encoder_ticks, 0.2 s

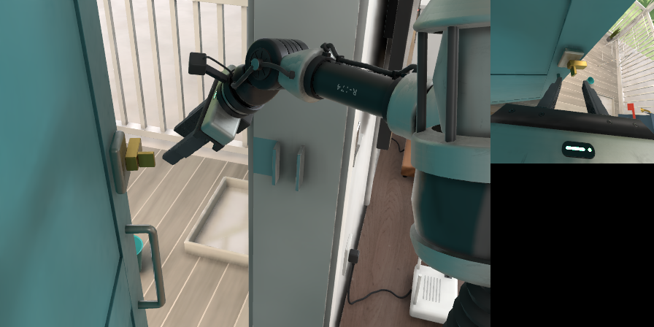R joints -68 13 -8 83 -161 -42 -49, 292 599 1300, 18 69 -70, 95 6 30, 52. Torso joints 217. Camera -439 236 1813, 78 26 -57, 31 -95 -1
1274,2197,1955,2988,211,1576,1493,52,217

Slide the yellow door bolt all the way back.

1257,2216,1931,2964,220,1568,1477,52,217
